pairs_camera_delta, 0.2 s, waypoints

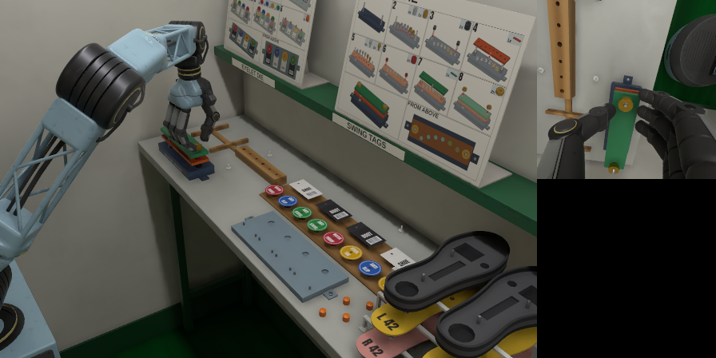R -202 -114 1514, 1 86 51, -78 33 -53, 34, tips 0 -30 175, 30 27 178, 0 28 178, -30 27 178. Base. Camera 783, -1 -86 -51

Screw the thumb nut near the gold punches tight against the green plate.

position x=+0 y=+7 z=+4 thumb thumb_x=+0 thumb_y=-1 thumb_z=+0 index index_x=+0 index_y=-1 index_z=+0 middle middle_x=+0 middle_y=+0 middle_z=+0 ring ring_x=+0 ring_y=+0 ring_z=+0 | base forward=+0 left=+0 turn_left=+0.0
